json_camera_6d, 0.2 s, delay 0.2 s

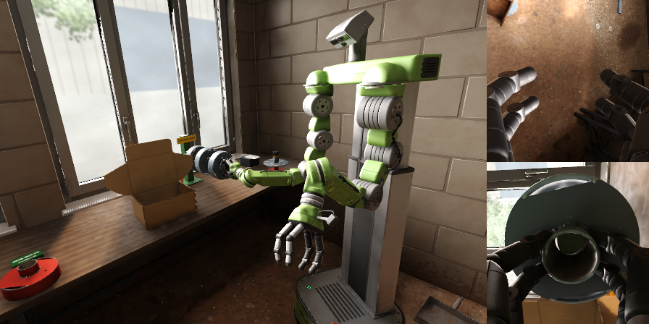R -101 24 1485, -55 -24 80, 3 95 31, 37, tips 20 -23 145, 18 30 146, -18 31 146, -18 -24 146. L 134 257 647, -32 90 -30, -78 -43 -46, 68, tips 18 42 146, 18 -42 147, -18 -42 147, -18 41 146. Base. Camera 654, -5 -95 -29
{"right": {"position": [-0.101, 0.024, 1.485], "rotation": [0.837, -0.191, 0.512, 0.030, 0.952, 0.306], "gripper": 0.037, "thumb": [0.020, -0.023, 0.145], "index": [0.018, 0.030, 0.146], "middle": [-0.018, 0.031, 0.146], "ring": [-0.018, -0.024, 0.146]}, "left": {"position": [0.134, 0.257, 0.647], "rotation": [0.541, -0.083, -0.837, -0.777, -0.431, -0.459], "gripper": 0.068, "thumb": [0.018, 0.042, 0.146], "index": [0.018, -0.042, 0.147], "middle": [-0.018, -0.042, 0.147], "ring": [-0.018, 0.041, 0.146]}, "base": [0.000, 0.000, 0.000]}

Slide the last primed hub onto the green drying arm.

{"right": {"position": [-0.133, 0.011, 1.517], "rotation": [0.838, -0.188, 0.513, 0.020, 0.949, 0.315], "gripper": 0.022, "thumb": [0.019, 0.004, 0.133], "index": [0.018, -0.017, 0.123], "middle": [-0.018, -0.017, 0.123], "ring": [-0.018, 0.017, 0.123]}, "left": {"position": [0.135, 0.257, 0.646], "rotation": [0.542, -0.082, -0.837, -0.776, -0.431, -0.460], "gripper": 0.068, "thumb": [0.018, 0.041, 0.146], "index": [0.018, -0.041, 0.147], "middle": [-0.018, -0.042, 0.147], "ring": [-0.018, 0.041, 0.146]}, "base": [0.000, 0.000, 0.000]}
